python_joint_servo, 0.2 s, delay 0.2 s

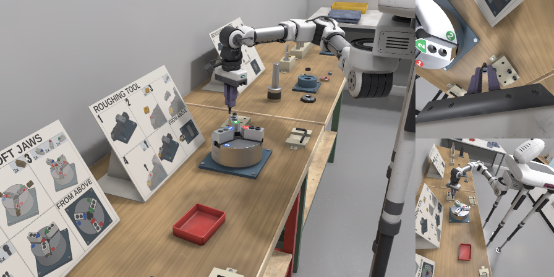R joints 62 100 -84 115 -79 91 -12, 682 -25 142, 1 0 -100, 91 -42 1, 13. Torso joints 626. Base. Camera 165 1300 688, 37 -82 -43, -91 -41 -1
arm.servo_j([1.077, 1.742, -1.469, 2.001, -1.378, 1.582, -0.202])
arm.gripper.move(0.013)
torso.move(0.626)
base.move(0.000, 0.000, 0.000)

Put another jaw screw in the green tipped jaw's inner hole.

arm.servo_j([0.954, 1.751, -1.348, 2.105, -1.305, 1.665, -0.766])
arm.gripper.move(0.000)
